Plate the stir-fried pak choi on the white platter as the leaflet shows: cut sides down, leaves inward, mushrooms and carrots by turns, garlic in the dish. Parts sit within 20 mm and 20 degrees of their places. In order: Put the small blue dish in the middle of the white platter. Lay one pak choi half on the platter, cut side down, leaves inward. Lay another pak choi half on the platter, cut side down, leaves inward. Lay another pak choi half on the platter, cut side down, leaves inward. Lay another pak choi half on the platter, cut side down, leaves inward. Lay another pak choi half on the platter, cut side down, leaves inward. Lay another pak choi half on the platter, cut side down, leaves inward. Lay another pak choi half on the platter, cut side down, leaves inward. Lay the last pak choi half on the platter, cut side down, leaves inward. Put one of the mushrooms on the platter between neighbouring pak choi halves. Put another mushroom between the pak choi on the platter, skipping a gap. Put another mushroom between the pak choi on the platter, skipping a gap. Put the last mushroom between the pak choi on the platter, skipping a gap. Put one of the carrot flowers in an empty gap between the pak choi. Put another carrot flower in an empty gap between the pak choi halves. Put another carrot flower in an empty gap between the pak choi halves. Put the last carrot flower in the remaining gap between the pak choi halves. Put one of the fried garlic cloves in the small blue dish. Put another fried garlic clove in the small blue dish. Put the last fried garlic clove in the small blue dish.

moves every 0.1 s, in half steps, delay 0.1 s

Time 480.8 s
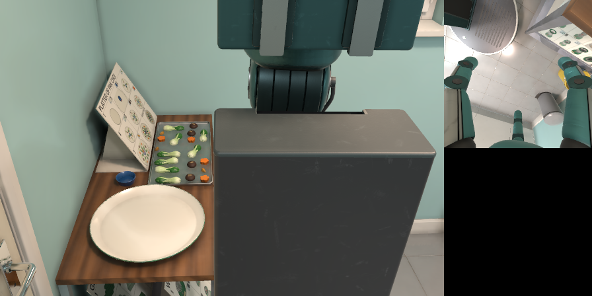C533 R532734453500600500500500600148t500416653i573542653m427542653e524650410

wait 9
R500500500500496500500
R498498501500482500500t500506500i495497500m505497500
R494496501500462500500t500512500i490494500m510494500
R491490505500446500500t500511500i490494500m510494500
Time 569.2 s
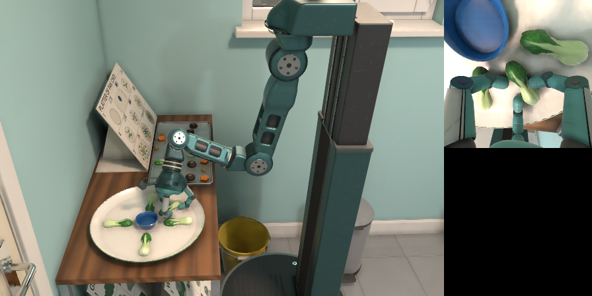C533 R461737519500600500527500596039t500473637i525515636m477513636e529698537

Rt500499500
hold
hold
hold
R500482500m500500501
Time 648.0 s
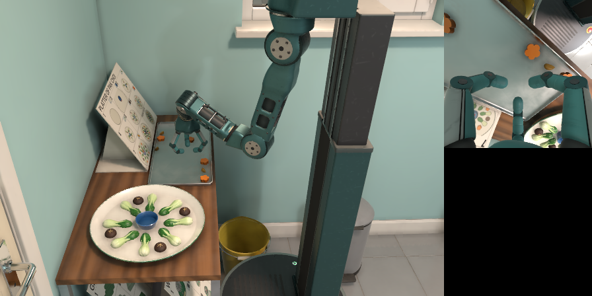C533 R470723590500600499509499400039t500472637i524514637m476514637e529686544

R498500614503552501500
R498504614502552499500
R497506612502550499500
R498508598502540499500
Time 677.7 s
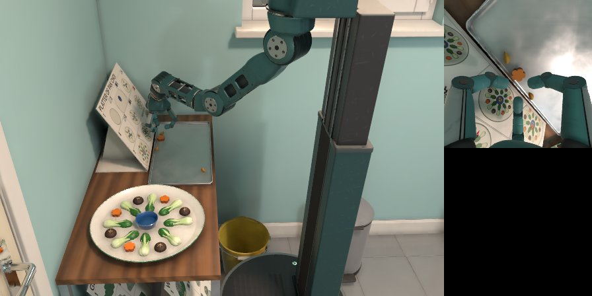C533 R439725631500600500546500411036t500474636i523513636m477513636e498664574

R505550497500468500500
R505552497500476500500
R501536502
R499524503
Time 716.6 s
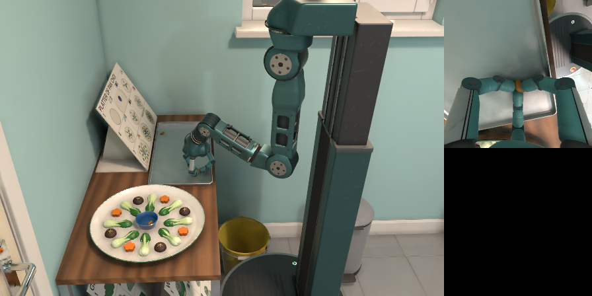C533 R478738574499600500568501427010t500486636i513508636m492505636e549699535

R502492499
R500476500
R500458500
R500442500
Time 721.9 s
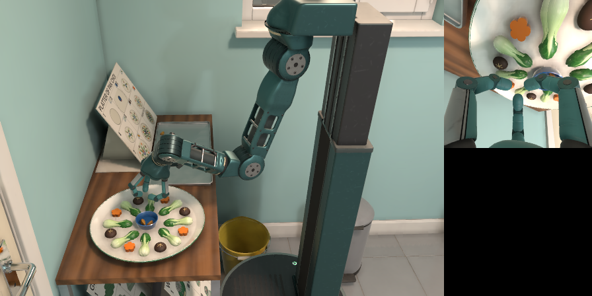C533 R439721521459591493508496400024t500480636i517510636m483510636e521695528

R503496549471558526500
R504496548469556527500
R503494549468554525500
R504494551465554524500
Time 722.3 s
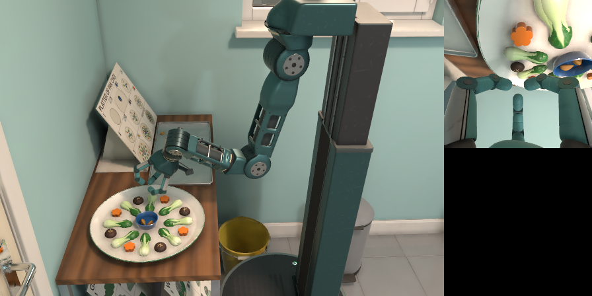C533 R439720531439579496469472409024t500480636i517510636m483510636e527697533

R504494551463554523500
R504494551461554524500
R501494550461552524500
R502494552458550524500
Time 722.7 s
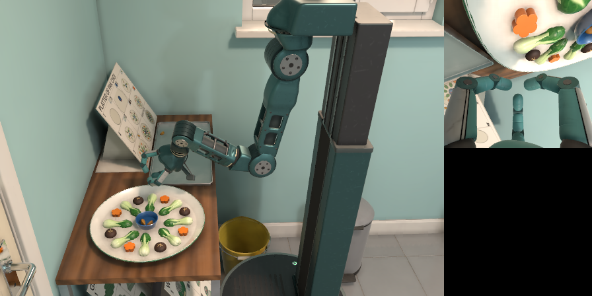C533 R439719542426567503445443439024t500480636i517510636m483510636e532698536

R503494554457548522500
R503496554456548523500
R500496553456548523500
R501496555453548522500
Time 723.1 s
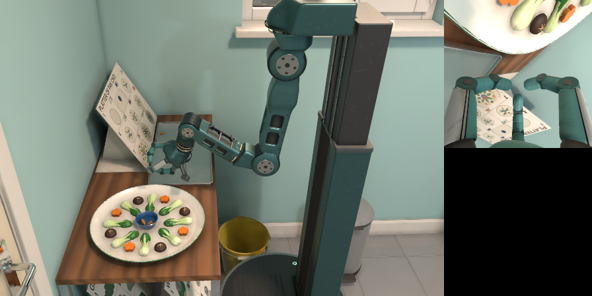C533 R440717554418556512443420483024t500480636i517510636m483510636e536699538

R502496556452546520500
R502498556452544520500
R500498557451544519500
R500500557450544517500
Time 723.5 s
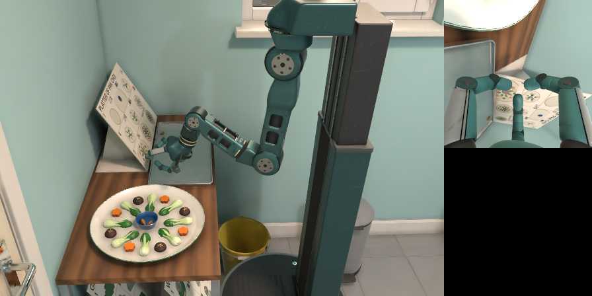C533 R440716566416549523458415532024t500480636i517510636m483510636e538699540

R499500556450544517500
R499502556451544514500
R500502557450544513500
R500502557450546513500
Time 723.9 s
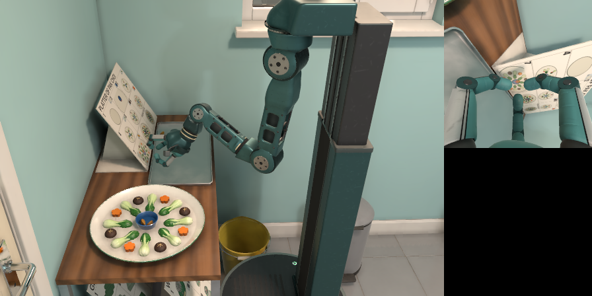C533 R440716579420550532485432571024t500480636i517510636m483510636e537699542

R500502557450546513500
R501504555450546510500
R501506555449546508500
R501506555451548507500
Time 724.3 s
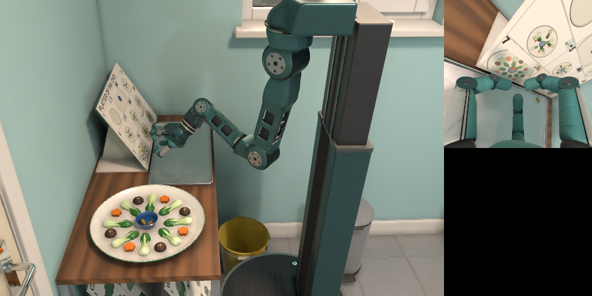C533 R440717592427557538519464591024t500480636i517510636m483510636e534698546

R499506556452548504500
R498506554451550503500
R498504554453552502500
R500504553454552501500
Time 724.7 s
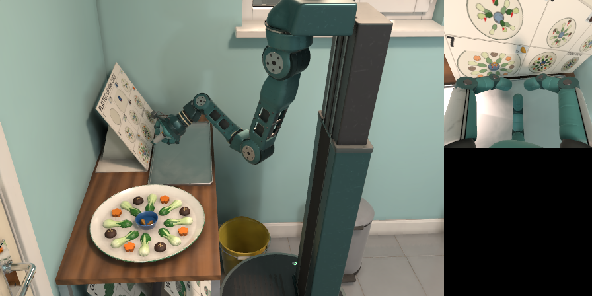C533 R440719604439570538553499585024t500480636i517510636m483510636e530696552

R500506553456552500500
R500506553457554497500
R500504553460556495500
R497504552461556492500
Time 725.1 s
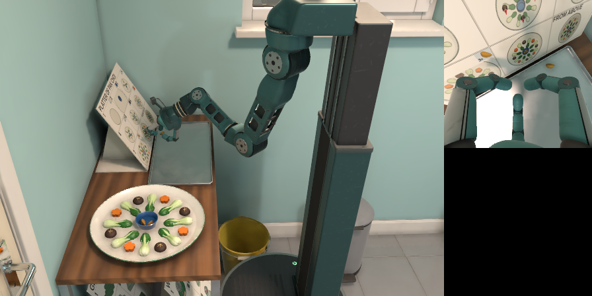C533 R440720615455583533581523554024t500480636i517510636m483510636e524694559

R497504552461558492500
R499504551465558490500
R499504551465558488500
R499502547469556486500
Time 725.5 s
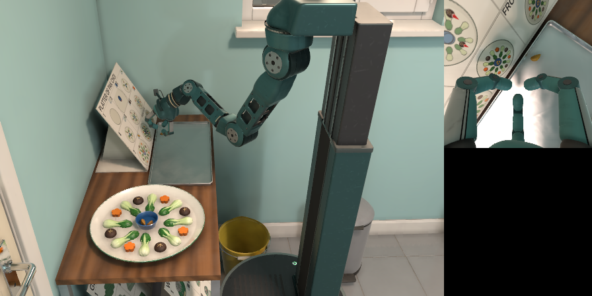C533 R440722627473593523596526508024t500480636i517510636m483510636e517688568

R498498529482536492500
hold
R502500499500502500500
hold
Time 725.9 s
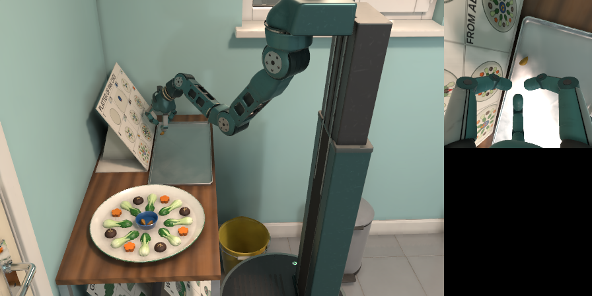C533 R440722633484598514596519479024t500480636i517510636m483510636e511683574

R502500503499504498500
R499502523488524491500
R496502541478546485500
R497500543477550483500
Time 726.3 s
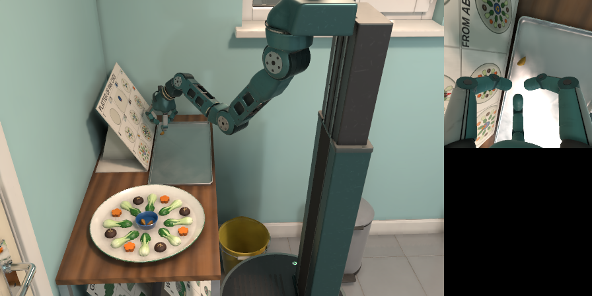C533 R441722635488599512594515471024t500480636i517510636m483510636e509681576

R499498535482540485500
R500498521492522491500
R501498506498508497500
hold
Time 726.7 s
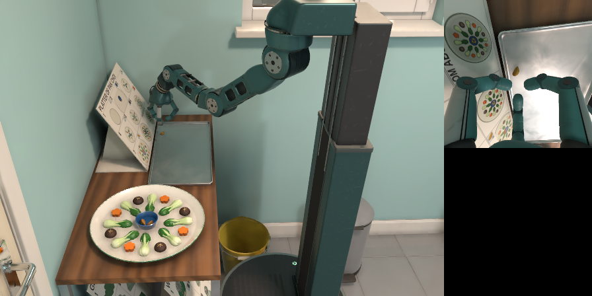C533 R440723642500600500583500444024t500480636i517510636m483510636e500670584

hold
R502532499
R504562500
R504566500
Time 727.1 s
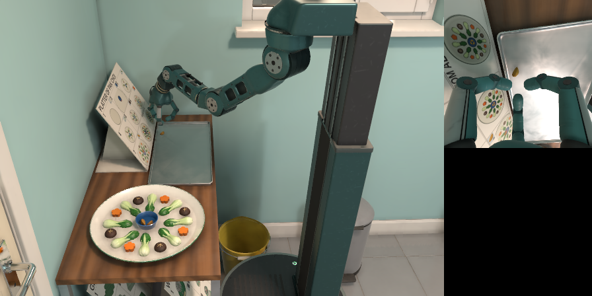C533 R441725642500600500582500443024t500480636i517510636m483510636e500670584

R501546502501500502500
R500528500
R502516499
R505510497
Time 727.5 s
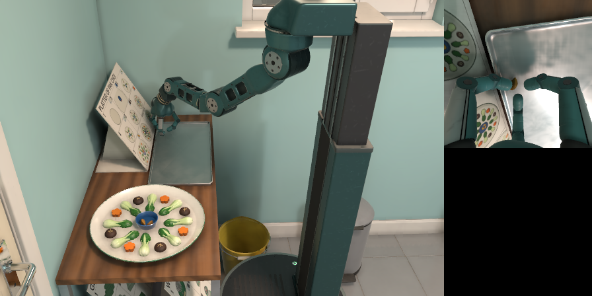C533 R441736642500600500582500443024t500480636i517510636m483510636e501670584

R510508494
R514508492
R516510491
R510508494
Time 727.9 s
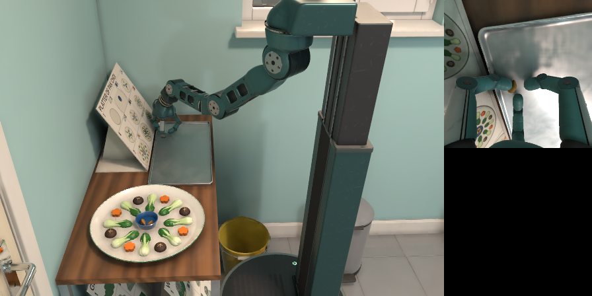C533 R443737641499600500582501443024t500480636i517510636m483510636e503673583

hold
Rm499500501
R499504498t500503501i498499501m502499501
Rt500505501i496498501m504498501
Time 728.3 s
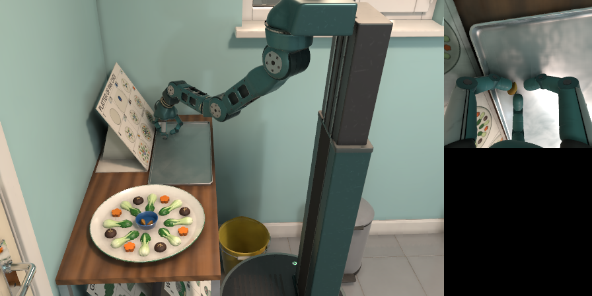C533 R444738640500600500582500443023t500480636i517510636m483510636e504674582

Rt500505500
Rt500504500i496498500m504498500
Rt500504500i496497500m504497500
Rt500499500i496498500m500500501
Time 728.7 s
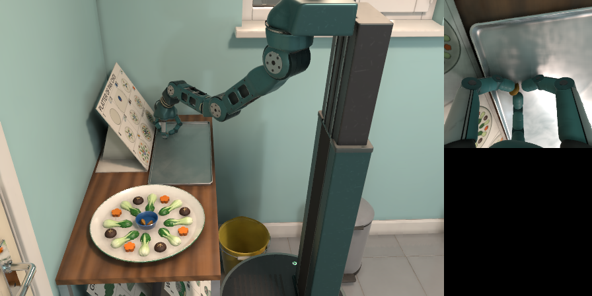C533 R444738640500600500582500443014t500485636i513508636m486508636e503674582

R502504499i496498500m499500500
Ri496497500
Ri496498500
Ri496498500
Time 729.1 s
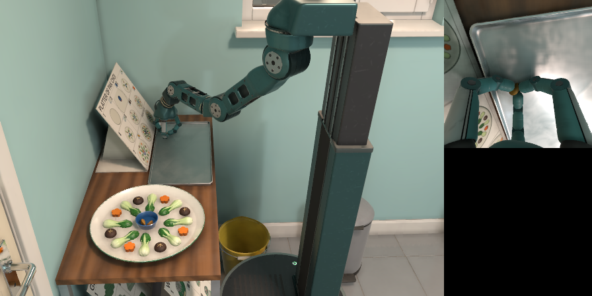C533 R444738640500600500582500443011t500484636i509505636m487508636e504674582

Rt500501499i499500499m501499499
Rt500502499i499500499m503498499
Rt500503499
hold
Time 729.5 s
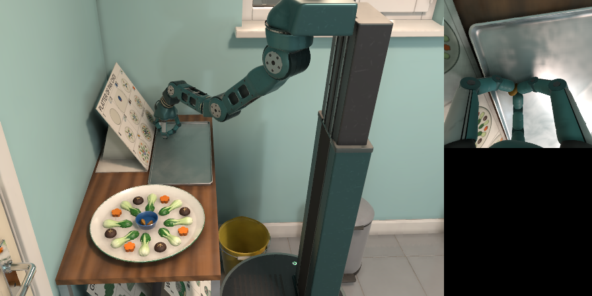C533 R444738640500600500582500443009t500484636i507504636m487508636e504674582

hold
R500496500
R500486500
R500466500
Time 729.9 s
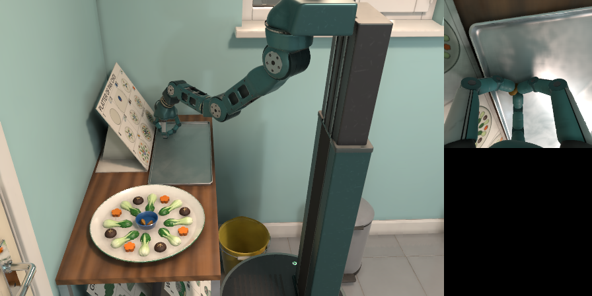C533 R444737640500600500582500443008t500485636i507504636m487507636e504674582

R500448500
R500436500
R500434500
R498458501
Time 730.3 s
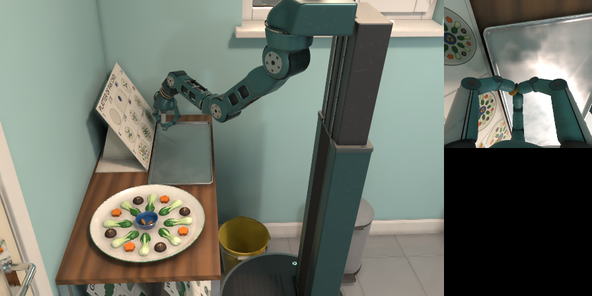C533 R445726640500600500582501443008t500485636i507504636m487507636e504674582

R500486500
hold
R499500498
R499500494500498500500
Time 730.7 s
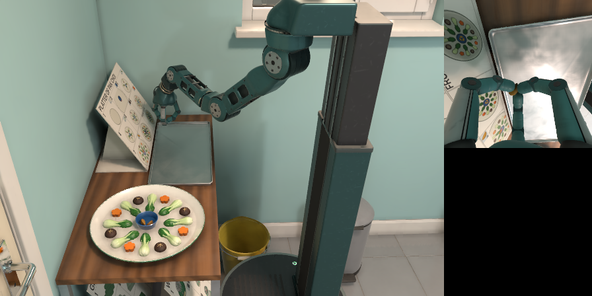C533 R444723640500600500582500443008t500485636i507504636m487507636e503674582

R498500469500488500500
R498500439500478500500
R499500413500470500500
R499500397500464500500
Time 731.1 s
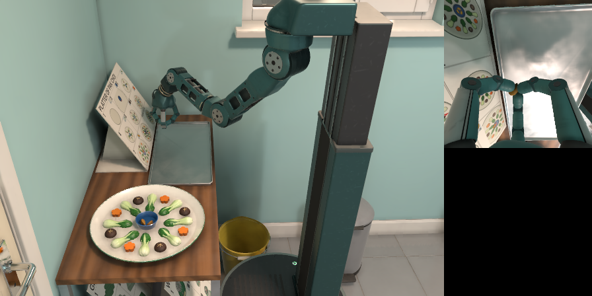C533 R444722631500600500588501453008t500485636i507504636m487507636e505677578

R499500390499458498500
R498500388499456498500
R497502389499456498500
R497502389497456499500
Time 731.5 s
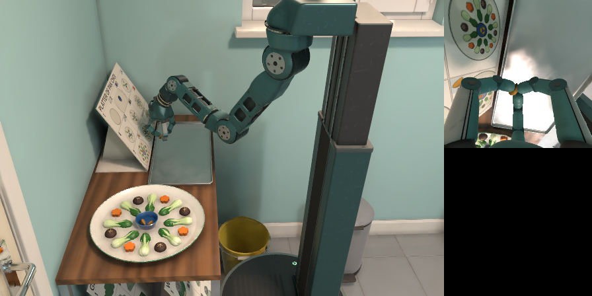C533 R444722608500600501598500482008t500485636i507504636m487507636e510686566

R496500387497454499500
R498500388498452501500
R498500388498452501500
R497500389497450499500
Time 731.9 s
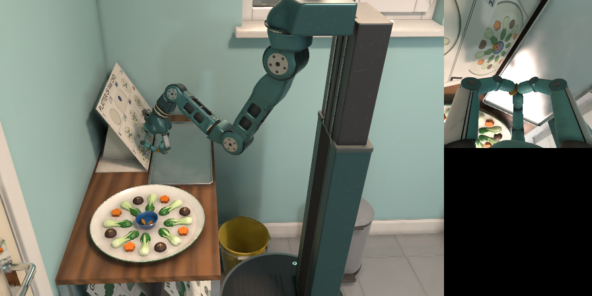C533 R444722583499600501599501517008t500485636i507504636m487507636e513691556

R497500389499448498500
R497502389499448498500
R497500389497448499500
R497500389498448501500
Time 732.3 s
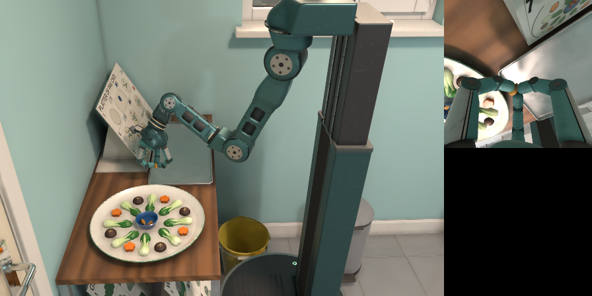C533 R443723559500600501585500553008t500485636i507504636m487507636e515693549

R498500388498448501500m502498498
R498500388497446499500
R497500389499446498500
R498500391499446498500
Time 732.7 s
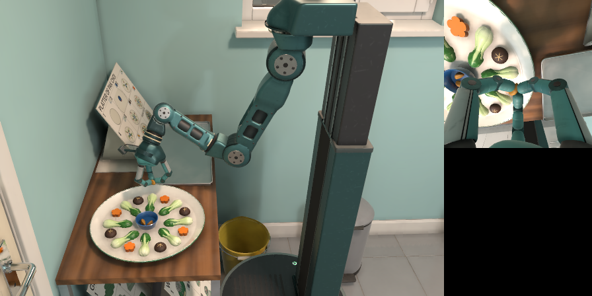C533 R443722535500600500557500582008t500485636i507504636m488507636e513693542

R498502391497448499500
R496506396498450501500
R497520419498462501500
R500534447497476499500
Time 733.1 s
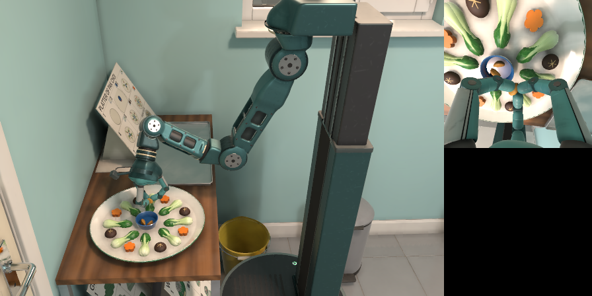C533 R443724512500600501522499597008t500485636i507504636m488507636e509691535

R501536477497488499500
R499528494i500499500m501498499
R500518500
R501512502m501498499
